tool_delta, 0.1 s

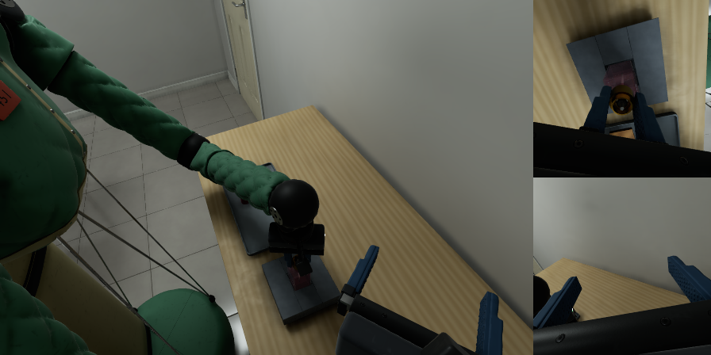R 143 333 149, 55 19 82, 84 -4 -55, 110. L 4 612 333, 0 100 0, -99 0 13, 28. Camera 739, -8 70 71, 99 11 0

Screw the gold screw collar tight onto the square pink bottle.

R500500500500500500500 L500500503500500500472
